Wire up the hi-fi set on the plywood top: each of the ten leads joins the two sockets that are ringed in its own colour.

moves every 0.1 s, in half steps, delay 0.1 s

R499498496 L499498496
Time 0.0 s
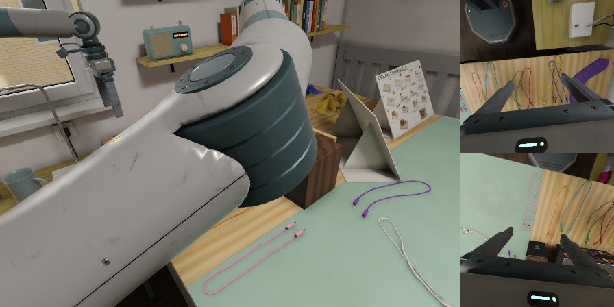C531 R513574379500600500438500578128e500519295 L392575456500600500438500578128e311501427

B503498505
B511492518
B523484536
B534477551
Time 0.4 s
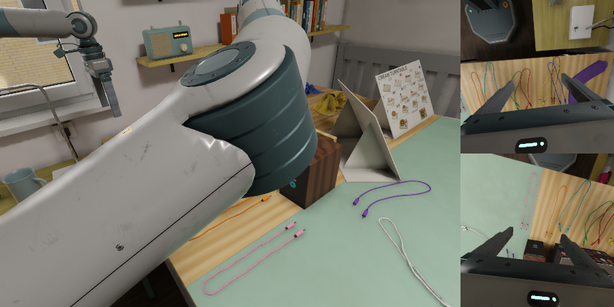C531 R512573383500600500435500576128e502519298 L388575456500600500435500576128e310501426

B541473562
B545470568
B545470569
B541473564
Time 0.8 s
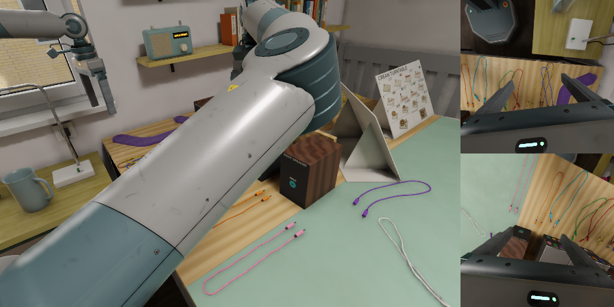C531 R514574411500600500423500563128e516520323 L379575461500600500423500563128e306501418

B534478553
L495496496 B524485537
B512492519
hold
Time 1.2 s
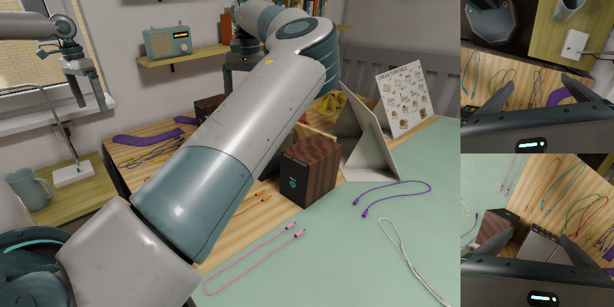C531 R509574433500600499415500552128e525519348 L369575464500600500415500552128e302502409

hold
hold
hold
hold
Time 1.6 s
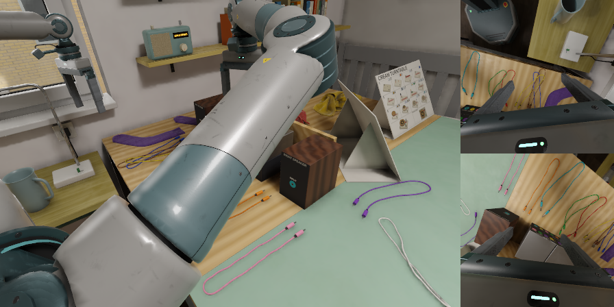C531 R508573432500600500415500552128e525519349 L367575463500600500415500552128e302501409

hold
hold
hold
hold
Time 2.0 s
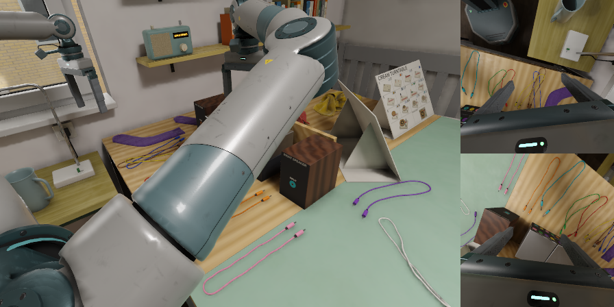C531 R509574433500600500415500552128e525519350 L368575464500600500415500552128e303501409

hold
hold
R485500503503504508460 L520502494503502498460
R466500511507512514460 L542506487507504496460
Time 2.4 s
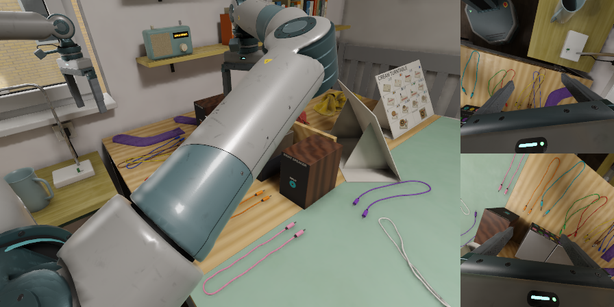C531 R509574433500600500415500552128e525519350 L368575463500600500415500552128e302501409

R437500521513520527460 L576512480512506492460
R412500530517530539460 L603518474514508488460
R386494538518538553460 L624522470517508486460
R372484542518546563469 L635524468518510483473
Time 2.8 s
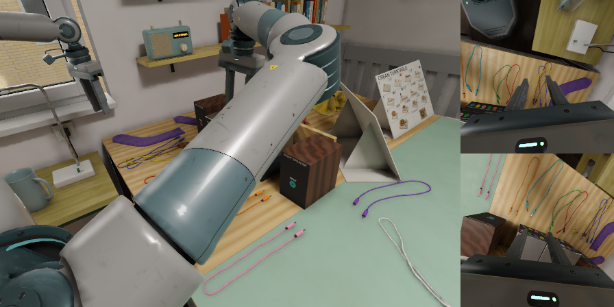C531 R498574437484598508423483562041e527522349 L381578461505600506417501555035e306499410

R364470541513552570500e529544490 L638524468519510482500
R366454537510554575500 L639526467519510482500
R376440530503552577500 L641526466519512482500e576490531
R387430525496550577500 L641524466519512482500e577504540
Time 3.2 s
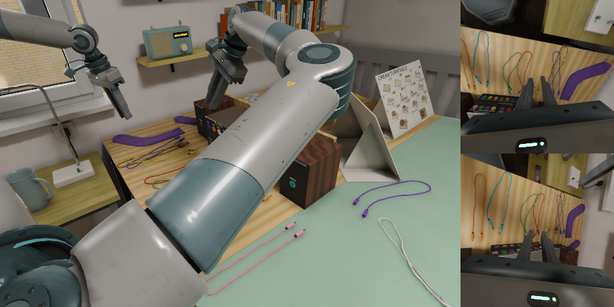C531 R475569444453585525457453577021e532528348 L404582456514598517420501560021e316495413

R404422521490550579500 L641524466519512482500e573528552
R412416520484548580500 L639524467519510482500e577538557
R429410516481546580500 L641524466519510482500e588536552
R441406516477544580500 L643524465521510481500e595536549
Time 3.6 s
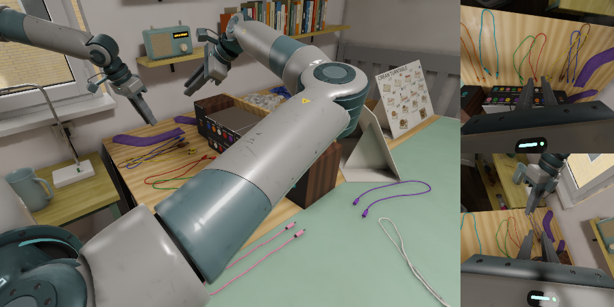C531 R460559448431563536498448586021e536535346 L424586451523594525424501564021e329497419

R456406513473542578500 L643522465521512481500e606528540
R468408509471538579500 L640522464521512481500e608534539
R481410511468536579500 L626520469518510483500e594562548
R489414509466534578500 L609518473516508487500e574600561
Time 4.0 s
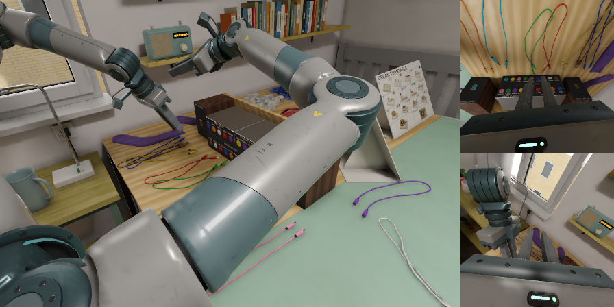C531 R451541451419531550544475587021e540540343 L451591445535587535428500570021e346501426

R502418511463532578500 L580512483512506489500e548606557
R509424511461530579500 L551506490509504492500e531590542
R519430511461528579500 L527502494e515560526
R528436510460528577500 L514500493502502496500e508540516
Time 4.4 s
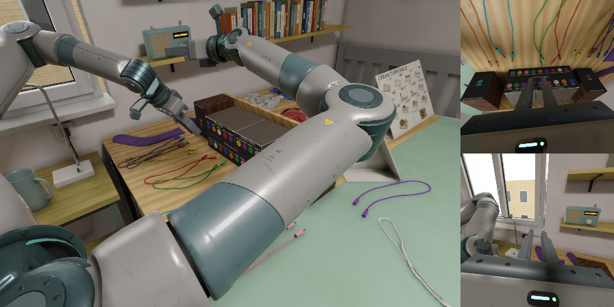C531 R452528454421506561561519577021e543542339 L464594443540583539431500572021e356515435

R537446509459526578500 Le504524509
R546454510457524577500 L503498498
R552466509456524578500
R556474508457522577500
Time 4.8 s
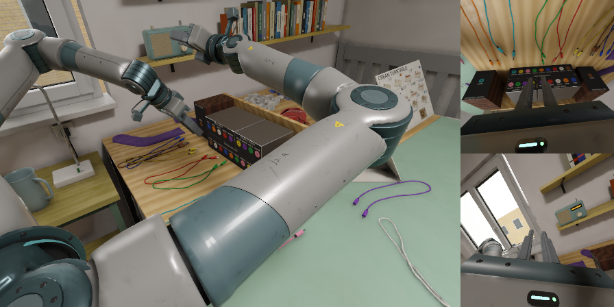C531 R458519456433489573553562558021e546541335 L465594442541582539431500573021e357520437

R559484506457524577500
R563496504457522577500
R566506502457522577500
R569518499457522579500
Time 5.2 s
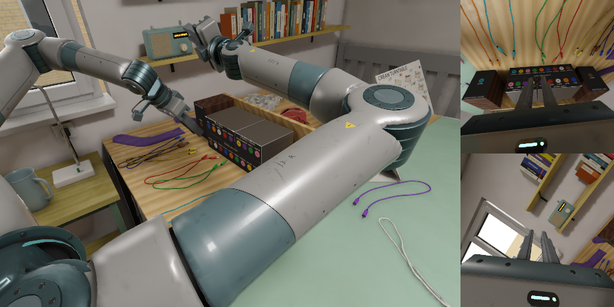C531 R468517457450482585523592532021e549540331 L466594442542582539431500573021e357520437

R569528495456524578500
R569538492457524577500
R569548485457526577500
R567560482457528577500
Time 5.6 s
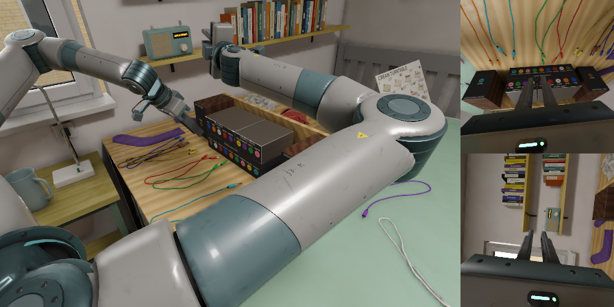C531 R480522457470487594481598507021e552542327 L466594442542582539431500573021e357520437

R567570474456530575500
R564578467458530574500
R560586457458532574500e512526482
R559594448459534571500e513524479
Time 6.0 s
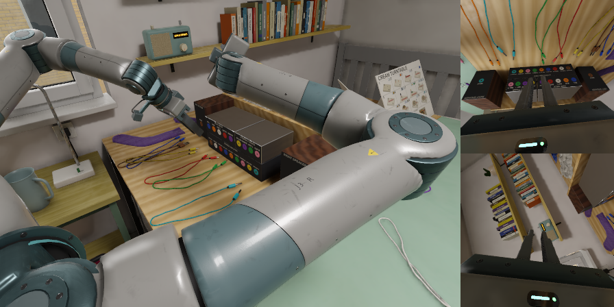C531 R491532453487500599444583493021e554547323 L466594442542582539431500573021e357520437

R555600439457538569500e511518481
R551606429456540568500
R550612416455544566500
R548618403456548563500
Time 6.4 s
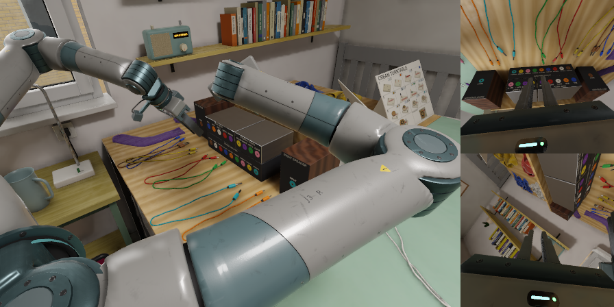C531 R502552442505526596411545493021e557551319 L466594442542582539431500573021e357520437

R547618387455552559500e511520476
R545618376456556553500e513512472
R541612364456558549500
R539606356458560545500
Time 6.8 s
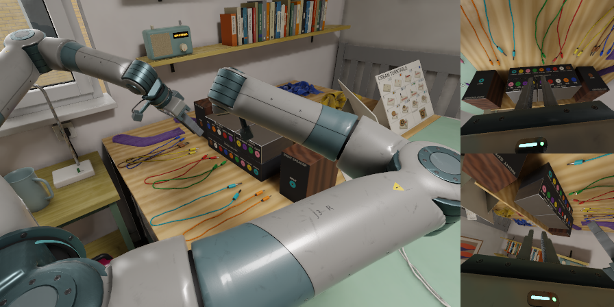C531 R509569426517550585402516511021e559555315 L466594442542582539431500573021e357520437

R536594353460558537500
R531580356463556527500
R526562374469548518500
R519546398475538512500
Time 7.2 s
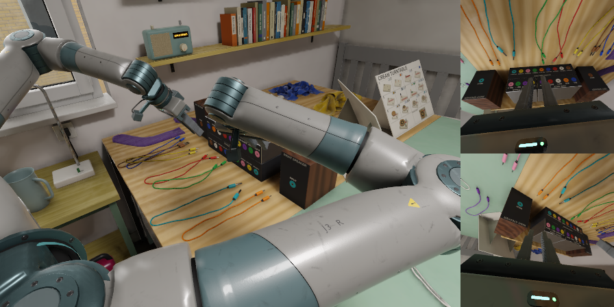C531 R516588399529574560411499545021e561557309 L466594442542582539431500573021e357521436

R514530431481526508500
R509518456487516506500
R503508476
R500504486497504502500
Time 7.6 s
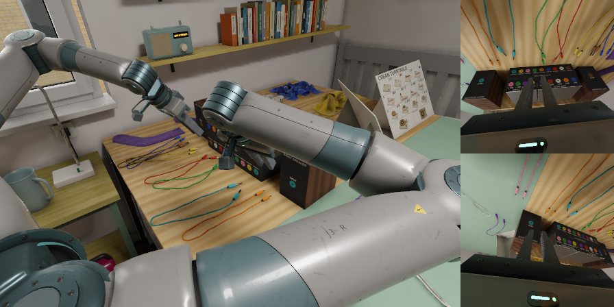C531 R518593388534581548418500558021e562557307 L466594442542582539431500573021e357521436

hold
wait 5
L498498497
R496496498 L497496495
hold
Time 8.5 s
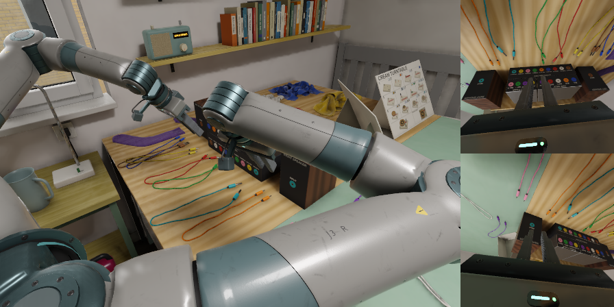C531 R518594386534582546419500559021e562557306 L466594442542582539431500573021e357521436

hold
hold
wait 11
B500501495
B501502481
